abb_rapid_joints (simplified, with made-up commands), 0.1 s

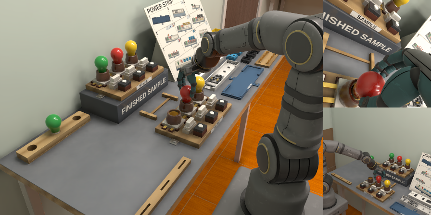R joints 52 -9 19 126 9 27 -8, 399 -194 97, 0 0 -100, 86 -51 0, 38, tips 12 14 104, 20 64 106, 5 64 105. Torso joints 410. Base. Camera 26 560 578, 44 -71 -54, -85 -53 0
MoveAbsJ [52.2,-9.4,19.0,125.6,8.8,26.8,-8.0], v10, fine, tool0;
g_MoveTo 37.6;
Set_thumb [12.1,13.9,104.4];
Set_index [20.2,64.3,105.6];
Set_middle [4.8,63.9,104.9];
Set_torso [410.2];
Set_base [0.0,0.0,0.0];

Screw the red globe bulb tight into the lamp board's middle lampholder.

MoveAbsJ [66.7,-9.9,40.6,124.5,-20.3,31.9,43.7], v1000, fine, tool0;
g_MoveTo 23.1;
Set_thumb [14.5,31.7,101.3];
Set_index [19.1,55.5,104.4];
Set_middle [4.9,56.2,102.9];
Set_base [0.0,0.1,0.0];
